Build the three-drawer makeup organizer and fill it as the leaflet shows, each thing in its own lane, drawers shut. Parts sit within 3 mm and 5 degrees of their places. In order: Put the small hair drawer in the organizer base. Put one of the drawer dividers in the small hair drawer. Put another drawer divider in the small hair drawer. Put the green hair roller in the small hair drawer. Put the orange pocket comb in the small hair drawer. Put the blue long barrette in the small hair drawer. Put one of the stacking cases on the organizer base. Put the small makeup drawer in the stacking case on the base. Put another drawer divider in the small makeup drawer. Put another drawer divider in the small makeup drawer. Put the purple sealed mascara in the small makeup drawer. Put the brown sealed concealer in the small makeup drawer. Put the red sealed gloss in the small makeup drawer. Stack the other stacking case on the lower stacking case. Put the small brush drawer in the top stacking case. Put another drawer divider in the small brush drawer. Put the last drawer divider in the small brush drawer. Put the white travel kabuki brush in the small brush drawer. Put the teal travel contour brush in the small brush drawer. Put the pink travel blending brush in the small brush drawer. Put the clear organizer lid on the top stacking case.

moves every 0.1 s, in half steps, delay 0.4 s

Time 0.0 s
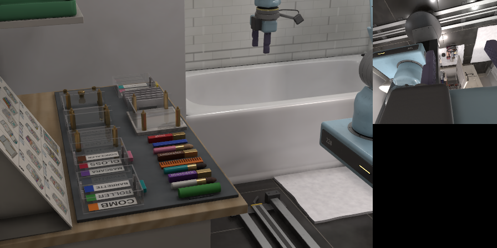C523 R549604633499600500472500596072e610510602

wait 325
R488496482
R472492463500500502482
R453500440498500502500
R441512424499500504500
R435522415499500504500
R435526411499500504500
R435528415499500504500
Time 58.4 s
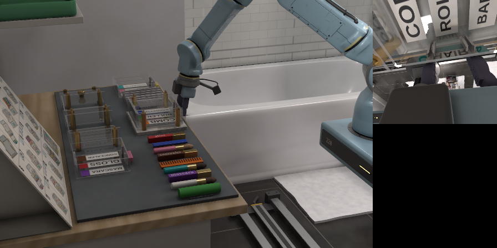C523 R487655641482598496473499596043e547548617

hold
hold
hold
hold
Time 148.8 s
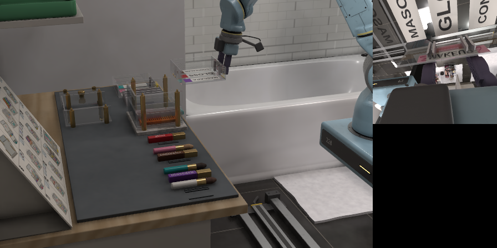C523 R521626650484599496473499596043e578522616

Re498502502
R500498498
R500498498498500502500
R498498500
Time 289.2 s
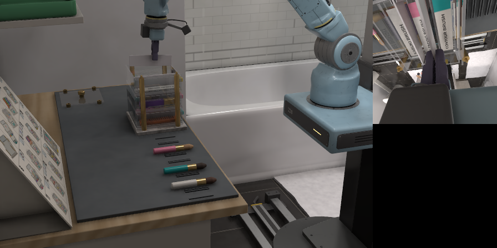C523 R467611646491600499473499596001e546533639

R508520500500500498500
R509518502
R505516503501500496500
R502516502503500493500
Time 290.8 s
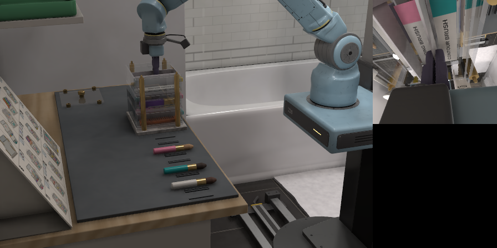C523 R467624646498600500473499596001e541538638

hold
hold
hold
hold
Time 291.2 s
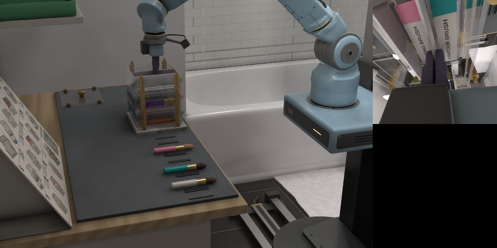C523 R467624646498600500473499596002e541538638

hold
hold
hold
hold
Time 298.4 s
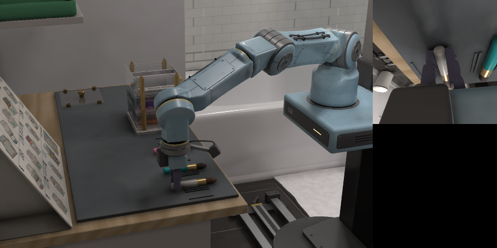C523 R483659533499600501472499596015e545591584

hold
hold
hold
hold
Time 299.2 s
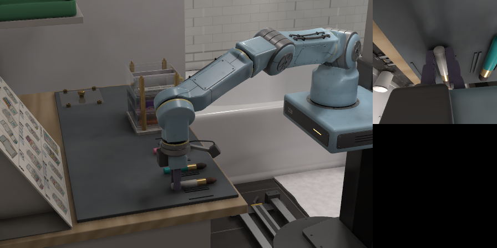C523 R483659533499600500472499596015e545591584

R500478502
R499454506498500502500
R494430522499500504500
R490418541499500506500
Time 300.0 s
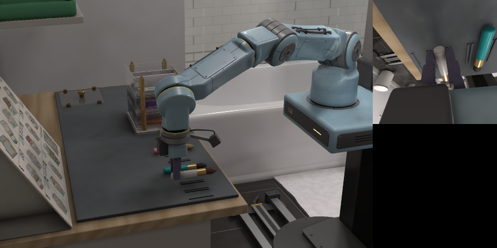C523 R483650535497600500472500596015e546583585

R480436582498500511500
R477440586499500513500
R475444589497500513500
R478446590496500511500
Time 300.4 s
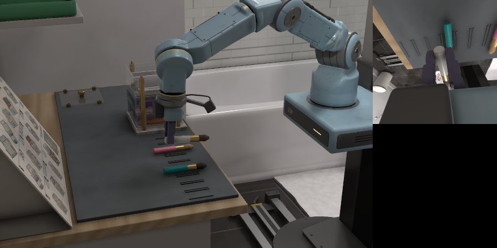C523 R479633550490600498472500596015e551562593

R476450591496500511500
R476452591499500513500
R474454593499500513500
R475456595497500513500
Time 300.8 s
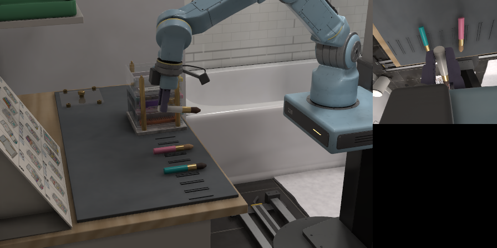C523 R474620569482598495472499596015e554547603

R475458597497500513500
R475462597497500513500e509468551
R474470599497500513500e505472552
R474480599497500513500e501478553
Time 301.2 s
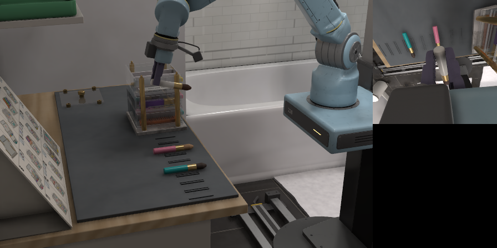C523 R469610589473596493472499596015e556536615

R477498584497500513500
R484518562498500509500
R491530535499500504500
R496534511
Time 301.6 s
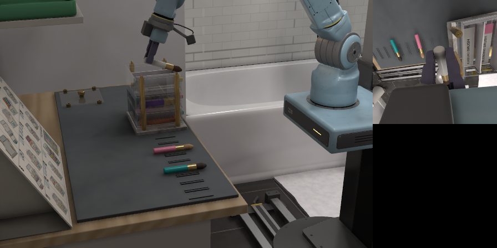C523 R464602611464593490472499596015e558529627

R500524500
hold
hold
hold
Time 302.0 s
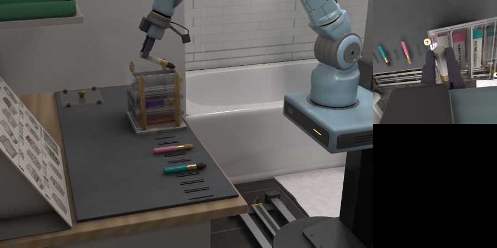C523 R460604625458590488472499596015e556527635

hold
hold
hold
hold
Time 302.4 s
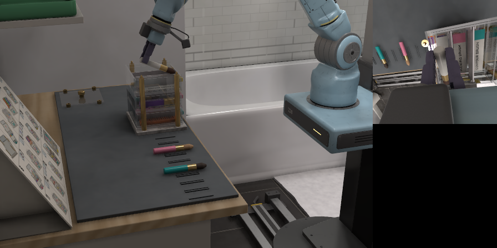C523 R460607625458590488472499596015e555528635

hold
hold
hold
hold
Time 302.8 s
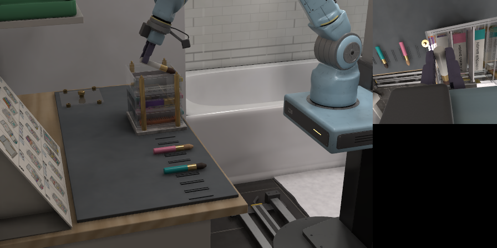C523 R460607625458590488472499596015e555528635

hold
hold
hold
hold
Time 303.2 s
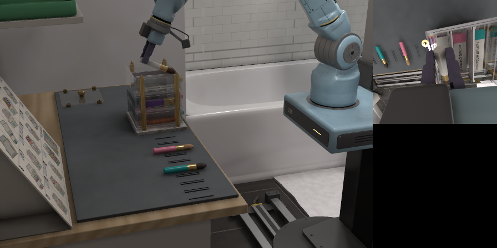C523 R460607625458590488472499596015e555528635

hold
hold
hold
hold
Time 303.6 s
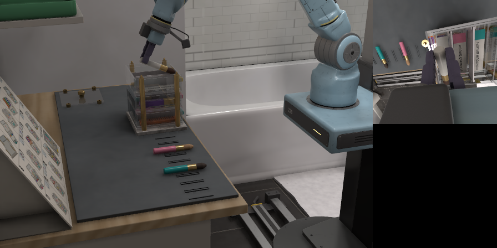C523 R460607625458590488472499596015e555528635

hold
R498518500
R498534500
R498544500
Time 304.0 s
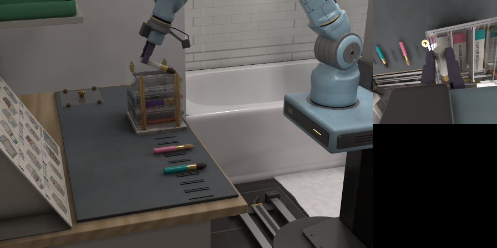C523 R460607625458590488472499596015e555528635

R500540500
R500530500
R500520500
hold
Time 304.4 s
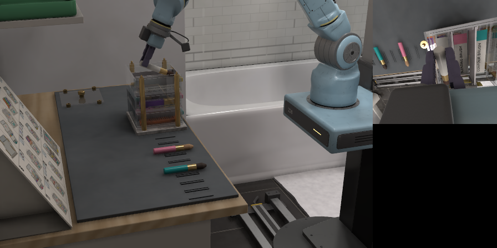C523 R460611625458590488471499596015e553529635

R500502500500498500510
R500500500500498500504
hold
hold
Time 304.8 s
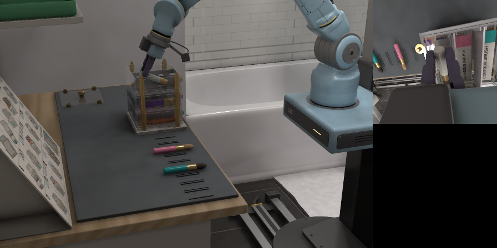C523 R459618625458590488472499596016e551531635

hold
hold
hold
hold
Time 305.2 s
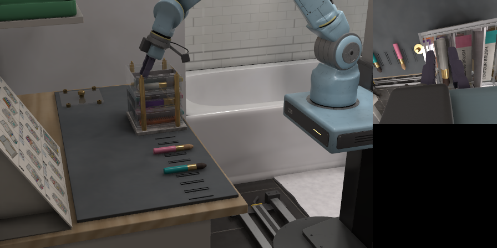C523 R459618625458590488471499596020e550531635

hold
hold
hold
hold
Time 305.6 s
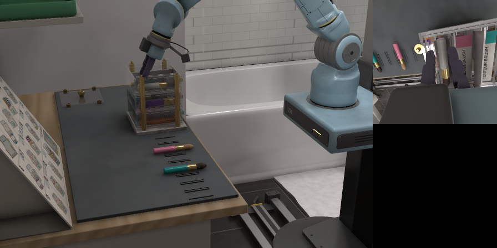C523 R460618625458590488471499596020e550531635

hold
hold
hold
hold
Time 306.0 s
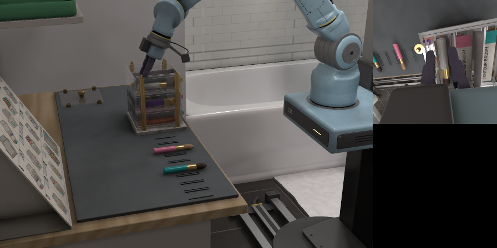C523 R460618625458590488471499596020e550531635

hold
hold
hold
hold
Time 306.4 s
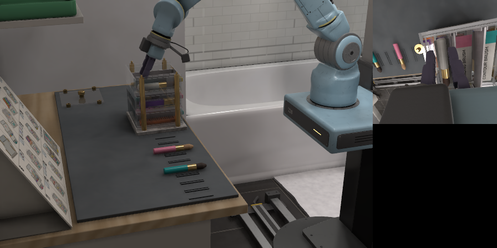C523 R460618625458590488471499596020e550531635

hold
hold
hold
hold
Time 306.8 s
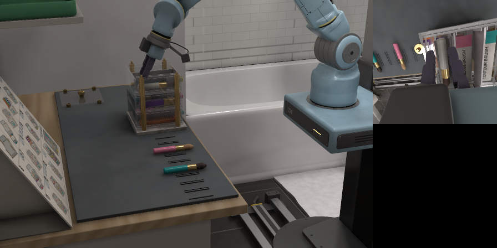C523 R460618625458590488471499596020e550531635

hold
hold
hold
R500478500
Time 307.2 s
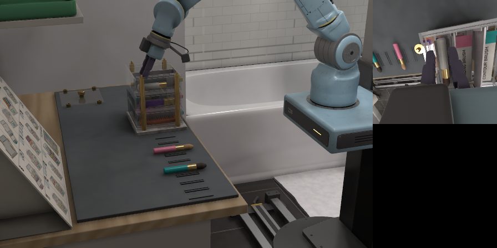C523 R460618625458590488471499596020e550531635

R501458496
R507456482502502498500
R509468463503502493503
R515490436503500487500
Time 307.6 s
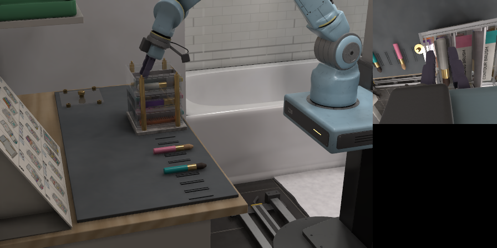C523 R460618625458590488471499596020e550531635

R521512414506500480500
R523528403508500478500
R524534401506500478500
R525538405506502478500e487548435
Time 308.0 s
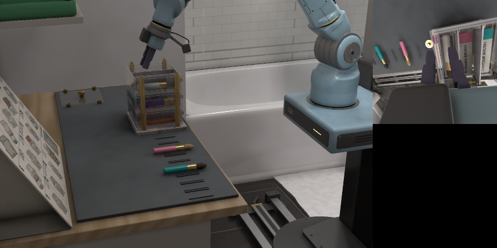C523 R461610621460591489472499596022e554529632

R525544405506502478500e483554436
R523548403506500478500e480558441
R522548410504500479500
R524552409504500479500
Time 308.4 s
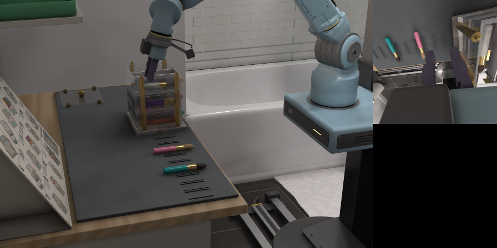C523 R466614601474596494472499596023e553536620

R525556411506500480500
R522558418507500482500
R520562420504502481500
R518568427503500483500
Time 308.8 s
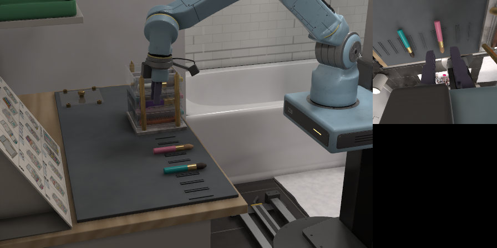C523 R471624581490599498472499596023e548548607

R516570438503500485500
R510558459
R504542481499500496500
R501522494
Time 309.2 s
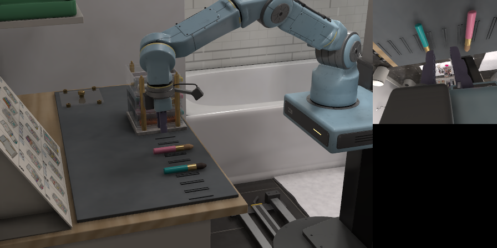C523 R476636562504600503473499596023e543566597

hold
hold
hold
hold
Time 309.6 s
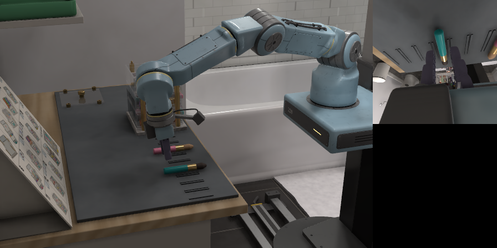C523 R478649552511599504473499596023e539581593

hold
hold
hold
hold
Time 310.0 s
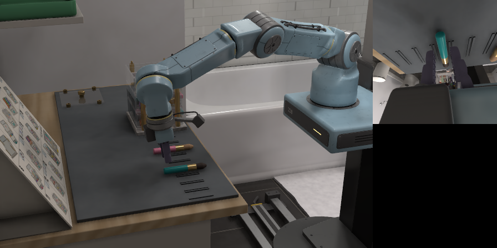C523 R478650552512599504472499596023e539582593

hold
hold
hold
hold
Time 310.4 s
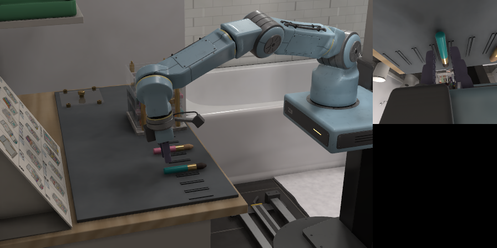C523 R478650552512599504472499596023e539582593

hold
hold
R502512500
R502526500
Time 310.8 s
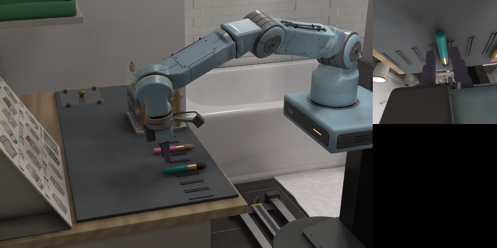C523 R478650552512599504472499596023e539582593

R502534500
R502534502
R501528504
R499518504
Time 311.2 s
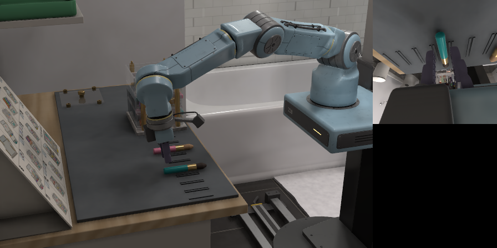C523 R478651552512599504472499596023e539582593

R498508502
hold
R500500500502500500489
hold
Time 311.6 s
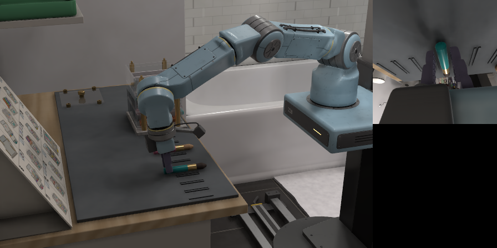C523 R478658552512599504472499596023e538585592

hold
hold
hold
R500500500500500500495
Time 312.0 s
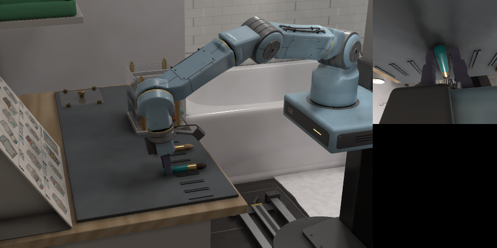C523 R478659553512599504472499596022e538586592

hold
hold
hold
hold
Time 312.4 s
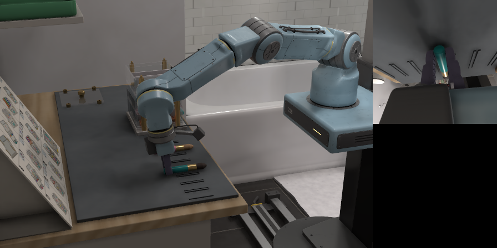C523 R478659553512599505472499596016e538586592

hold
hold
hold
hold
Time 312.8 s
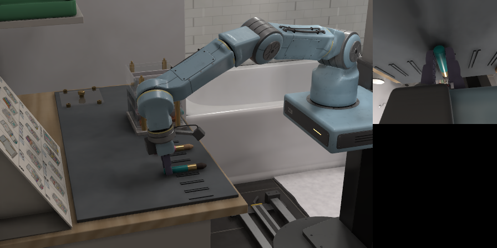C523 R478659553512599505472499596015e538586592

hold
hold
hold
R500478502
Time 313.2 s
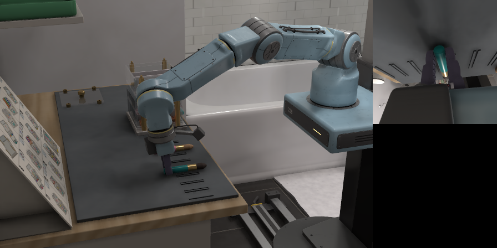C523 R478659553512599505472499596015e538586592

R499452506
R494426522498500502500
R488416541497500505500
R484412561498500509500
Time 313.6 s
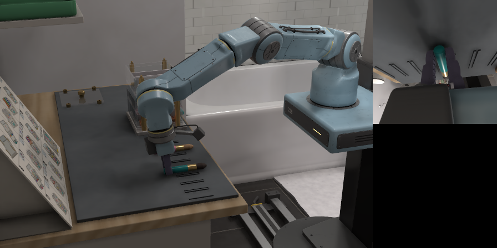C523 R478659553512599505472499596015e538586592

R482416571498500509500e521418530
R481422575498500509500e519426535
R480426580498500511500
R479430584498500511500
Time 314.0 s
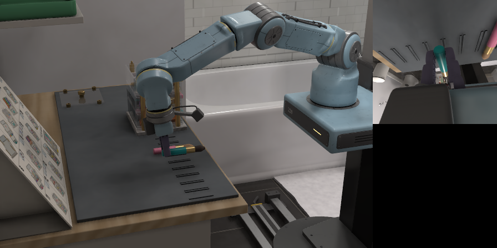C523 R477645557510599503472500596015e540574595

R477434584498498511500
R475438589498498511500
R476440591498500511500
R476444591498500511500
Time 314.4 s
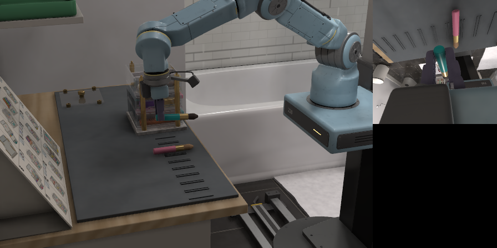C523 R473627574503600501473500596015e544557603

R476446593497500513500
R477448597497500513500
R475452597497500513500
R473458597497500513500
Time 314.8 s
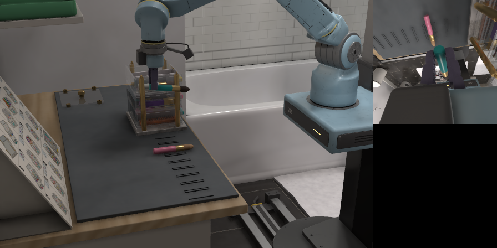C523 R468614593495600499472499596015e546545615

R474464601497500513500
R472476604497500513500e498484547
R474492601496500511500e493490544
R477518586498500511500
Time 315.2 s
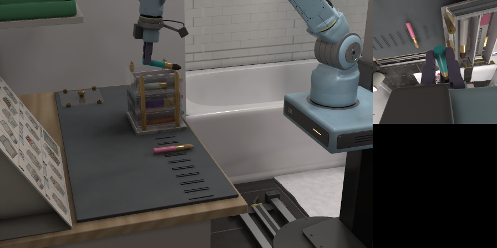C523 R463603614485599497472499596015e548536626

R483540567498500509500
R489550535499500504500
R497542515500500502500
R500524502
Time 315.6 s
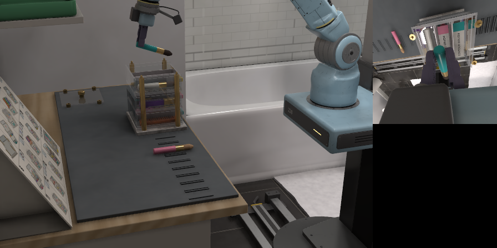C523 R457597636477597494472499596015e548532637

hold
hold
hold
hold
